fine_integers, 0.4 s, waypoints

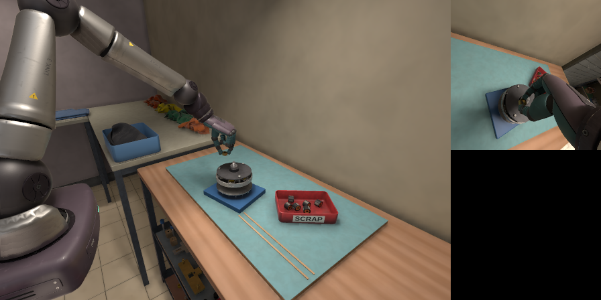R 551 215 175, 0 0 -100, 92 -40 0, 5, tips 15 33 124, 16 60 125, 7 45 63, -10 42 56, -22 41 51. Base. Camera 273 -457 502, 35 84 -41, 92 -40 -3
55148,21535,17515,-26272,-17181,59,464,1534,3282,12429,1551,6023,12538,680,4470,6306,-1042,4162,5608,-2187,4130,5085,0,0,0

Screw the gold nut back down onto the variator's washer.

56913,18100,16511,-24972,-19044,-34,0,1716,4930,11889,1878,4438,11995,674,4419,6324,-1053,4271,5555,-2145,4138,5058,19,-1,1
